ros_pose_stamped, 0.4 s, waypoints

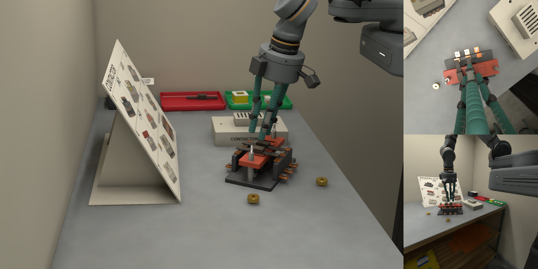R 467 200 955, 18 -11 -98, -2 -99 10, 27. Base. Camera 722 1446 1427, -9 -93 -36, -100 9 1
pose: {position: {x: 0.4673, y: 0.1996, z: 0.9549}, orientation: {x: 0.995, y: -0.006, z: 0.090, w: 0.053}}
gripper: {position: 0.0266}
base: {forward: 0.0000, left: 0.0000, turn_left: 0.000}

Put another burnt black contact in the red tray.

pose: {position: {x: 0.4679, y: 0.1986, z: 0.9329}, orientation: {x: 0.995, y: -0.006, z: 0.090, w: 0.053}}
